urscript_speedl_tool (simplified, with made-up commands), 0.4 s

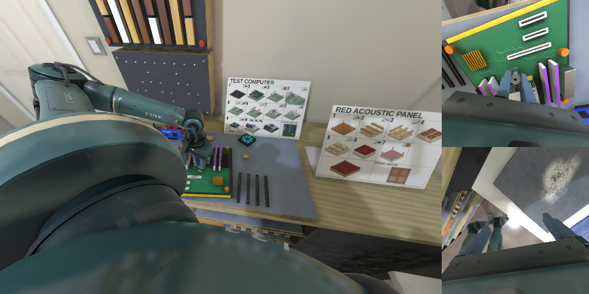R 503 331 -125, 0 100 0, 69 0 -72, 110. L -85 468 379, 0 100 0, -84 0 55, 19. Base. Head 46 44. Camera 547, 0 70 71, 100 0 0

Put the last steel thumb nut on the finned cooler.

right: speedl(in_tool([0.000, 0.000, 0.000, 0.00, 0.00, 0.00]), a=5)
right: rq_move(0)
left: speedl(in_tool([0.000, 0.001, 0.000, -0.01, 0.01, 1.96]), a=5)
left: rq_move(254)
set_base([0.000, 0.000, 0.000])
set_head([0.00, 0.00])
